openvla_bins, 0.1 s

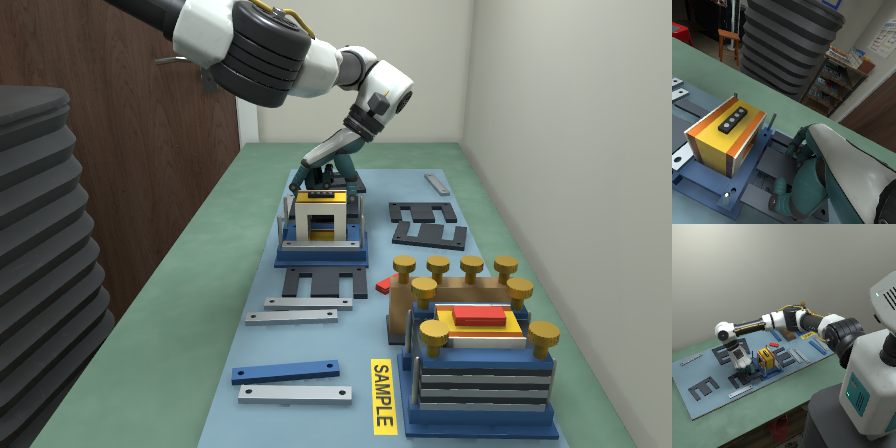R -18 -26 910, 1 99 17, -100 0 3, 20, tips 17 24 107, 17 72 109, 6 45 63, -11 43 56, -22 42 51. Base. Camera 398, -1 -91 -41

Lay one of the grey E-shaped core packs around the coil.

128 130 127 127 127 130 13 128 128 128 128 128 128 128 128 128 128 128 128 128 128 128 128 128 128
